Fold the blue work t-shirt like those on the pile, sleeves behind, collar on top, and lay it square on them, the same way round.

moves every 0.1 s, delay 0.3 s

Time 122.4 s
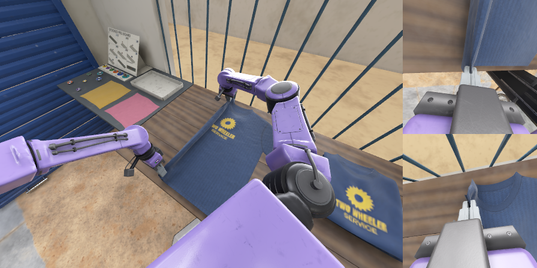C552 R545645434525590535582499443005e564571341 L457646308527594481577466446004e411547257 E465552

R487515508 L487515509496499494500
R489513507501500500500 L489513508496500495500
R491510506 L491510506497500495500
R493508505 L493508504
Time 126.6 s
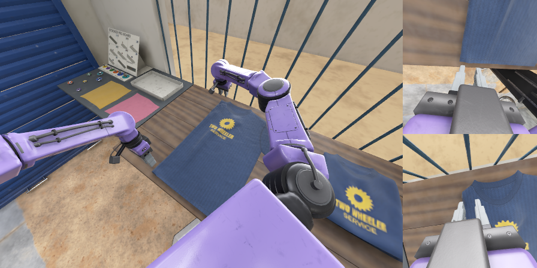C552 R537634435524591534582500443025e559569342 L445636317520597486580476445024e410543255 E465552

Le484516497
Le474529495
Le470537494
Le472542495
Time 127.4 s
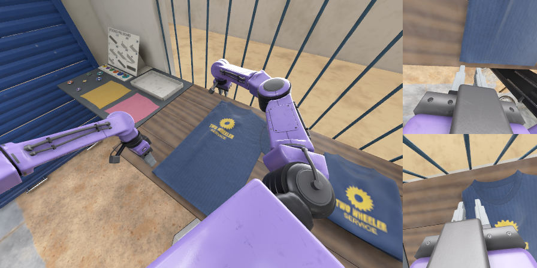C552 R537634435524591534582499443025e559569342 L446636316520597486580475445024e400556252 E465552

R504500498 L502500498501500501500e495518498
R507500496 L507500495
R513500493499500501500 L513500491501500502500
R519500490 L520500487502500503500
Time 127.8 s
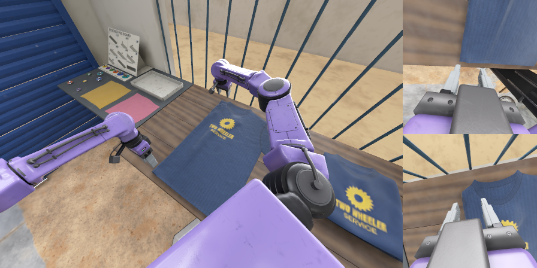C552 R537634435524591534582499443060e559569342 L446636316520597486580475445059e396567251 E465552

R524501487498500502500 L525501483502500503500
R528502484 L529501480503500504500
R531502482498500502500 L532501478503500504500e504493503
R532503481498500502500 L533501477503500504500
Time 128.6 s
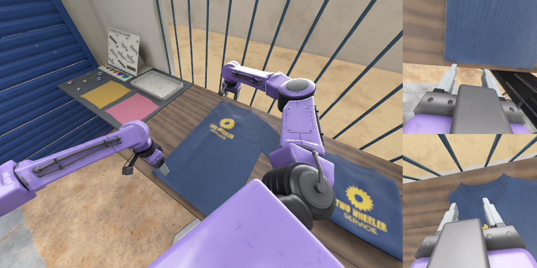C552 R550635428521592532582500443059e575567337 L459637308514599491581483444060e397564251 E465552

R533505481498500501500 L533502477502500504500
R534506480498500501500 L534503476502500504500e519492513
R535507479 L536505475502500503500e521494514
R535510478498501501500 L538508473502500503500e523496515
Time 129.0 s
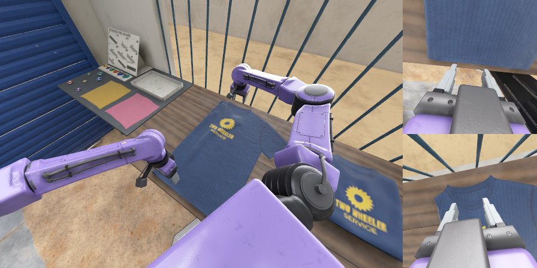C552 R560636422519594529582500443059e585568332 L470638300509599494581489443060e400561254 E465552

R534511478498501501500 L538510473502500502500e527496516
R533513478 L537512474502500502500e528497516
R531514479498500501500 L535514475502500502500e531498516
R527516481 L531516477502500502500e530501515
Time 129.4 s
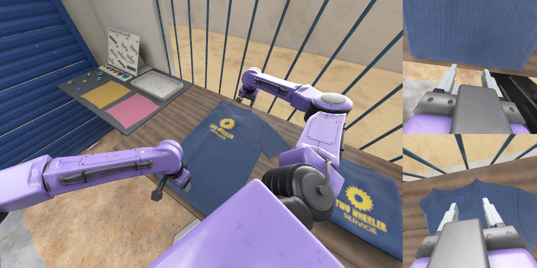C552 R571638415518594527582500443059e595571325 L481639292505600496582494443060e407558258 E465552

R523517484498500501500 L527517480502500502500e527509514
R518520487 L522520484501500502500e521514512
R513523491 L517523488e517516510
R509525494 L511525492e515516508
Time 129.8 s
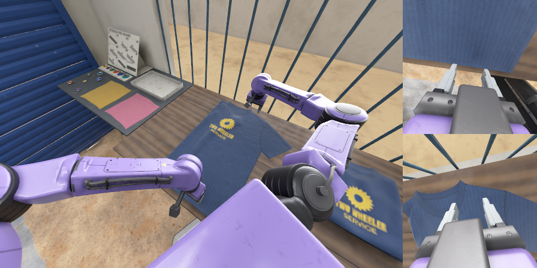C552 R582644408517595525582500443059e603575317 L494644283501600499582498443060e418558265 E465552

R506524496 L507525495e510515506
R504519497 L504521497e506511504
R502514498 L503516498e505509503
R501508498 L501509499501500500500e504506502
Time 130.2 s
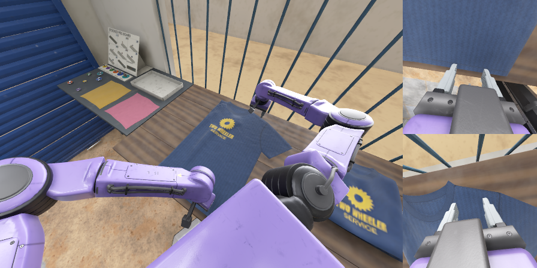C552 R586650405517596524582500443059e604576315 L499650280500600500582500443060e423562267 E465552

hold
hold
R499500500
hold
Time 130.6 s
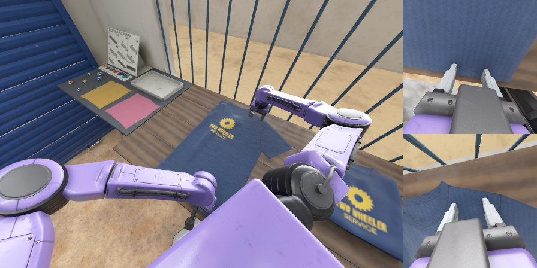C552 R587655404517596524582500442059e604577316 L500656279500600500582500443060e425565268 E465552

L500500500
R500500500
R500501500 L500501500
R501502500
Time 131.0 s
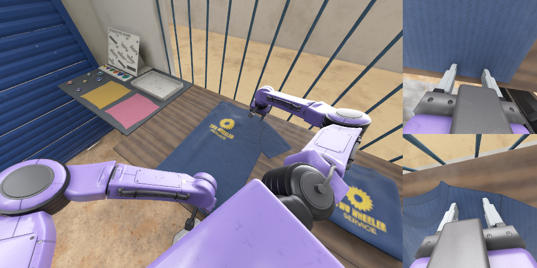C552 R587656404517596524582500443059e604577316 L500657279500600500582500443060e425566269 E465552

R501503500 L500502499
R501504501
R500504501
R500504501 L500501500
R501503500 L500502500
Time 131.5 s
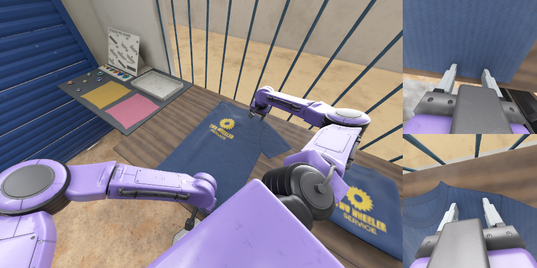C552 R588657405517596524582500443059e604577316 L500657279500600500582500443060e425566269 E465552

R501503501
R501503501 L500503500
R501504501
L500503500
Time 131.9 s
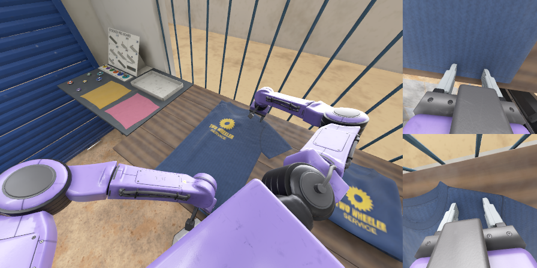C552 R588658405517596524582500443059e603576317 L500658279500600500582500443060e425566269 E465552

hold
L500502501
hold
hold
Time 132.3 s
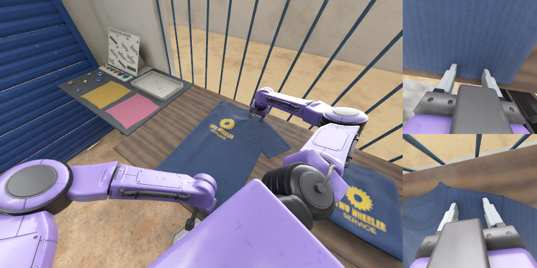C552 R588658405517596524582500443059e603576318 L500659279500600500582500443060e426567269 E465552

hold
L500502501
hold
hold
L500502501
hold
L500503501
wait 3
R500504501500500500497 L500502501500500500497
hold
R499504501500500500497 L499502502500500500497
R499504502 L498503502
R498503502499500500497 L498503502500500500497
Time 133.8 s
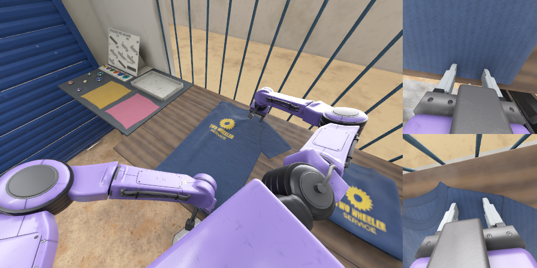C552 R588658406517596524582500443057e603576318 L500659279500600500582500443057e426567269 E465552

L497502502
R498504502500500500497 L497502502500500500497
R498504502 L497502503
R498504502500500500497 L498503503500500500497
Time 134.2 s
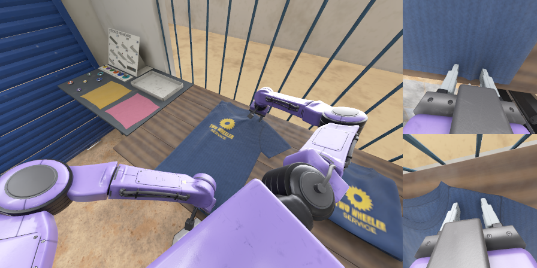C552 R588658406517596524582500443051e603576318 L500659279500600500582500443051e425567269 E465552

R498503502 L498503503
R498503502500500500497 L497503503500500501497
R498504503
R498504503500500500497 L497502503500500501497
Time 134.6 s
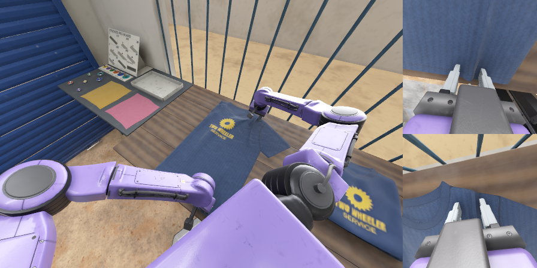C552 R587658406517596524582500443045e602576319 L499659280500600500582500443046e425567269 E465552

L497502503500500500500
R498503502500500500497 L497503503500500500497
R498503502
R498504502500500500497 L497503502500500500497
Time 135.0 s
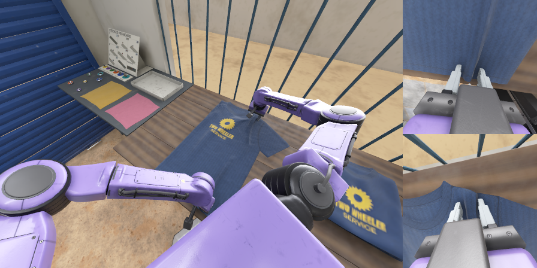C552 R586658407517596524582500443039e602576319 L499659280500600500582500443040e425567269 E465552

R498504503 L497502503
R498504503500500500497 L497503503500500500497
L497503503
R498503502500500500497 L497503503500500500497
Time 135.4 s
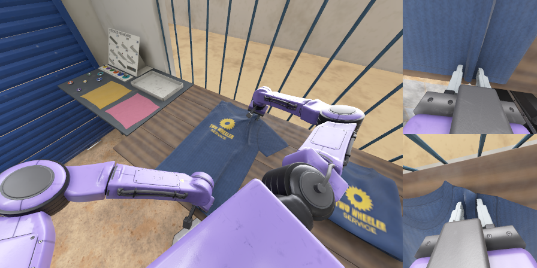C552 R586658407517596524582500442033e601576319 L498659280500600500582500443034e424567269 E465552

R498503502 L497502503
R498504502500500500497 L497502502500500501497
R498504502 L497503502
R498504502500500500497 L497503502500500501497
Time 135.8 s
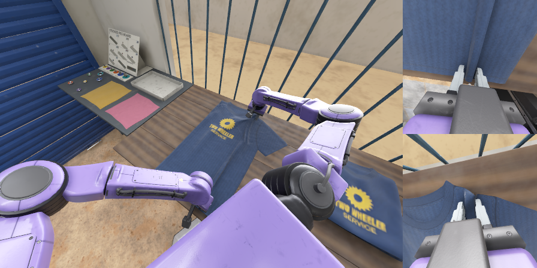C552 R585658407517596524582500442028e601576320 L498659281500600500582500443028e424567269 E465552

R498504502 L497503503500500500500
R498504502499500500497 L497502503500500500497
R498504502 L497503503
R498504502500499500497 L497503503500500500497
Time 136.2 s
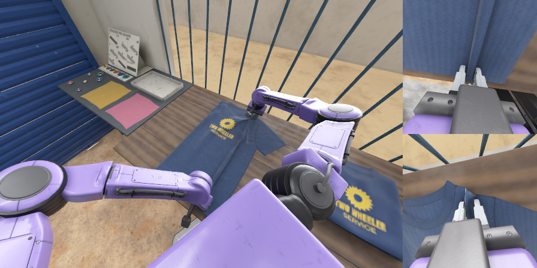C552 R585658408517596524582500442022e601576321 L497659281500600500582500443023e423566269 E465552

R498504502
R498504502500500500497 L497502502500500500497
R498504503 L497502503
R498504503500500500497 L497503503500500500497
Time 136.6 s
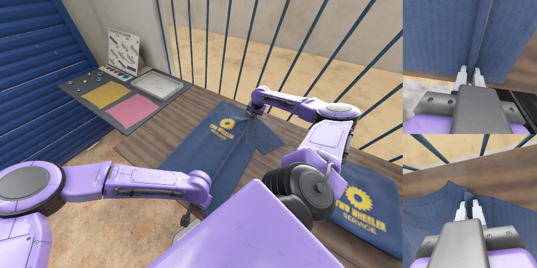C552 R584658408517596524582500443016e600575321 L497659282500600500582500443017e423566268 E465552

R498503502500500500500
R498504502500500500497 L497503503500500501497
R498504502
R498504502500500500497 L497502503500500501497
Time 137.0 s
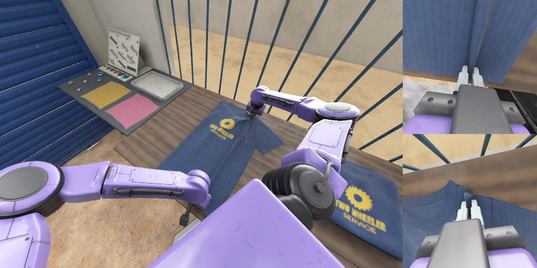C552 R583658409517596524582500443011e599575322 L496659282500600500582500443012e422566268 E465552

L498502502500500500500
L498503502
hold
hold
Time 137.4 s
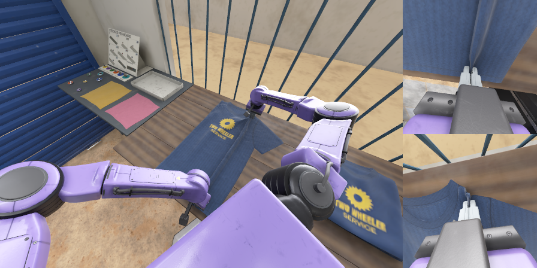C552 R583658409517596524582500443004e599575322 L495659282500600500582500443006e422566268 E465552

R500504501500500500508
hold
hold
hold
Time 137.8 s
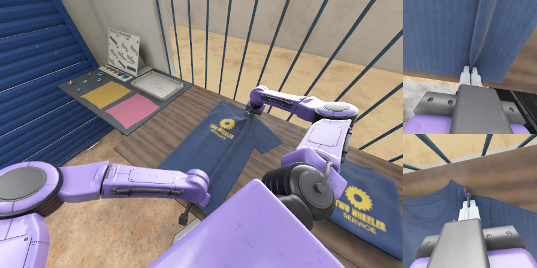C552 R583658409517596524582500443004e599575322 L495659283500600500582500443006e422566268 E465552

hold
R500504501500500500492 L499502501500500500497
hold
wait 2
R500504501
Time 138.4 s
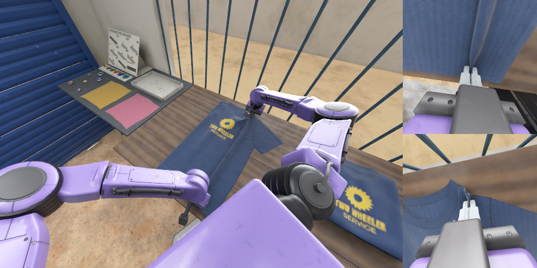C552 R583658409517596524582500443004e599575322 L495659282500600500582500443004e422566268 E465552

L499503502500500501497
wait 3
R499502502 L498501502
R499501502499500500500 L497499502500499500500
R498497503 L496496502
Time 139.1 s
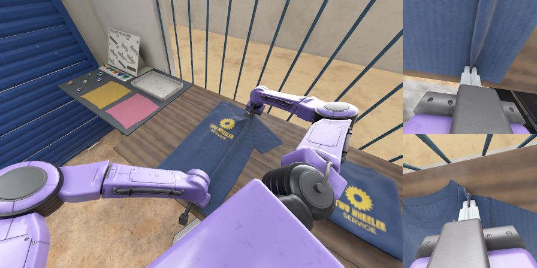C552 R583658409517596525582500443004e599575322 L495659283500600500582500442003e422566268 E465552

R496492503 L495491502
R494485504 L493486502
R492480504 L491481502
R490475506 L488477504e486488492
R488473508 L486474506e483487490
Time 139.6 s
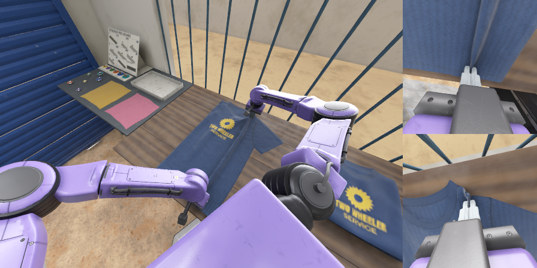C552 R582657409517596524582500443004e599575322 L494657282500600500582500443003e420564267 E465552

R486471510501500499500 L484472508e483488489
R485471511 L483472510
R483471512502500498500 L482472511
R482471513 L482472512
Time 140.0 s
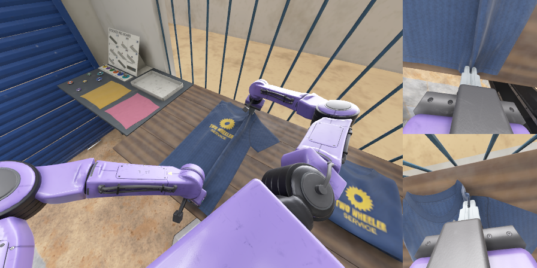C552 R579649411516596524582500443004e598573323 L490650284500600500582500443003e416560264 E465552

R480472513 L481472513
R480472514502500499500 L481472514e486489488
R480473514 L480472515
R480472514502500498500 L480473515
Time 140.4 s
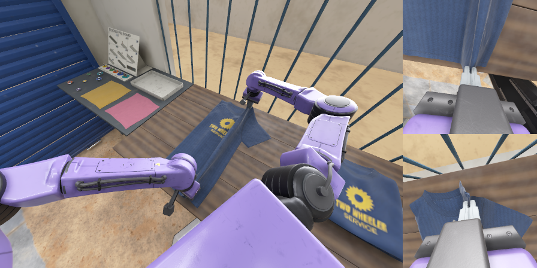C552 R574640415518595525582500443004e596571325 L485641287500600500582500443003e412556261 E465552

R480473514502500498500 L480473514
R479473514502500498500 L480474514
R479473514 L479474514e489492488
R479473514502500498500 L479474514e489494489
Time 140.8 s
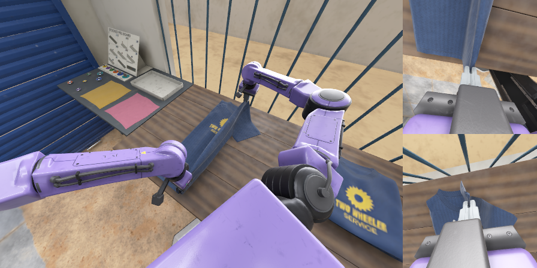C552 R568632419519595527582500443004e591568328 L479632292500600500582500443003e407552257 E465552

R479474514503500498500 L478474514
R478474515 L478474514
R478475515503500498500 L478475514
R478475515503500498500 L479476514
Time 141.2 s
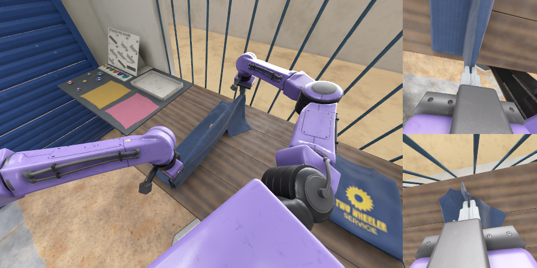C552 R561623424520594528582500443004e585565332 L473624296500600500582500443003e404549253 E465552

R478476515503500498500e475494510 L478476515e494495491
R478477515503500498500 L477477515e495497493
R478478516 L477477515
R477479516503499498500 L476478516
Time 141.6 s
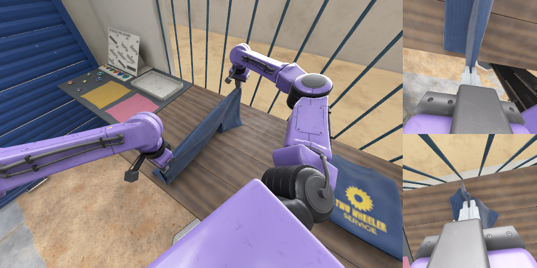C552 R554615429522592531582500443004e577561335 L466616301500600500582500443003e401546249 E465552

R477479516 L477479516
R477480515503500498500 L477481515
R479482514 L479483514
R481485513502500498500 L481485512e498500498
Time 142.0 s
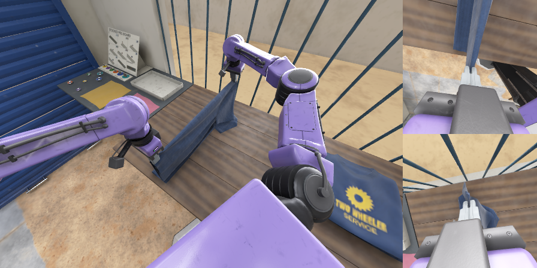C552 R546607434524591534582500443004e565559339 L457607307500600500582500443003e399544246 E465552

R484487511502500499500 L484488510
R487490509502500499500 L487490508
R491493506 L491493506
R494495504 L494495504
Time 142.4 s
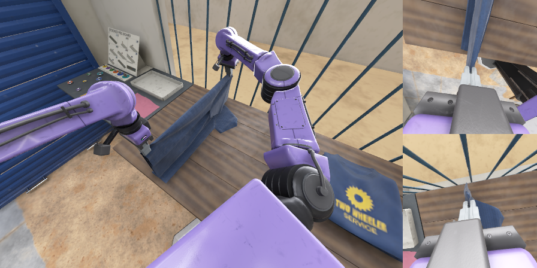C552 R540602438525590535582500443004e556558341 L451602311500600500582500443003e399544246 E465552

hold
hold
hold
hold
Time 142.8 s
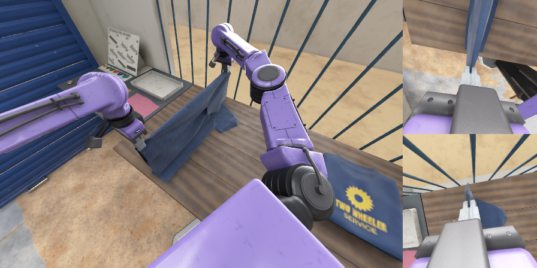C552 R536599441526589537582500443004e548558341 L448600313500600500582500443003e399544245 E465552

hold
hold
hold
hold
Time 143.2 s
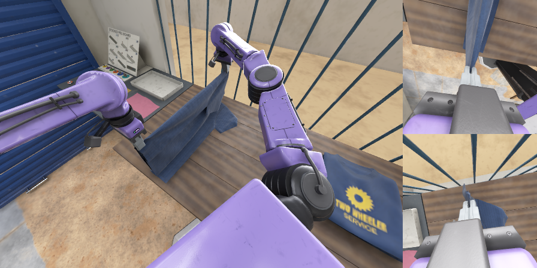C552 R536599441526589537582500443004e547558341 L447600314500600500582500443003e399544245 E465552

hold
hold
hold
hold
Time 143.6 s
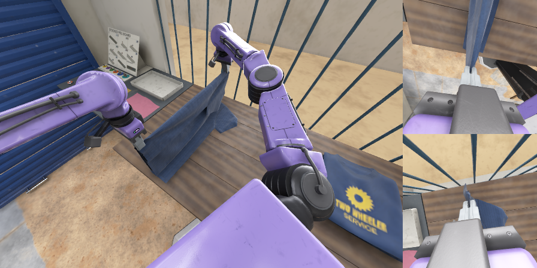C552 R536599441526589537582500443004e547558341 L448600314500600500582500443003e399544245 E465552

hold
hold
hold
hold
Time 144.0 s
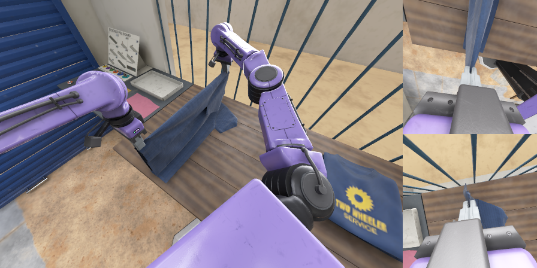C552 R536599441526589537582500443004e547558341 L448600314500600500582500443003e399544245 E465552

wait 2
R501500500 L501500499
R502501499 L501501499
R503502498 L503502498
R505503496 L505504496
R507505495500500501500 L507506494
R509507494 L509508493
R511510492500500502500 L511510492501499501500
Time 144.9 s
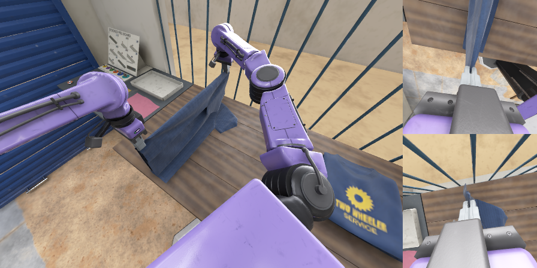C552 R537599441526589537582500443004e548558341 L448600313500600500582500443003e399544245 E465552

R512512490 L513512491
R514514489499500502500 L514514490501500502500e501503503
R515514488499500502500 L516515489
R517516488499500502500 L516517488
